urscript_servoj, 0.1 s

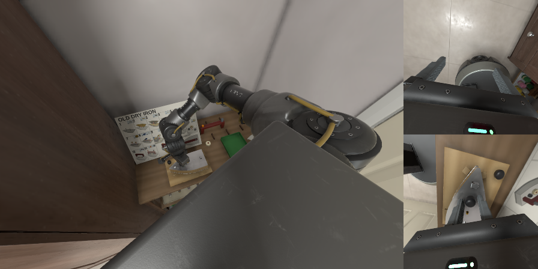R joints 74 19 -120 98 -56 -20 -110, 422 -164 880, 0 0 -100, 99 11 0, 31. L joints 0 4 129 38 3 -41 118, -57 451 570, 0 0 -100, 93 -36 0, 110. Torso joints 923. Base. Head -40 55. Camera 105 -48 1608, 44 -37 -82, -64 -77 0
servoj([1.2907, 0.3380, -2.0991, 1.7103, -0.9829, -0.3413, -1.9119]) # right
rq_move(182) # right
servoj([-0.0038, 0.0646, 2.2463, 0.6573, 0.0471, -0.7116, 2.0630]) # left
rq_move(0) # left
set_torso([0.923])
set_base([0.000, 0.000, 0.0000])
set_head([-0.6975, 0.9591])

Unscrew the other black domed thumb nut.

servoj([1.2323, 0.3688, -1.9926, 1.6984, -1.0601, -0.3780, -1.3780]) # right
servoj([-0.0034, 0.0640, 2.2466, 0.6584, 0.0467, -0.7119, 2.0630]) # left
set_base([0.000, 0.000, 0.0004])
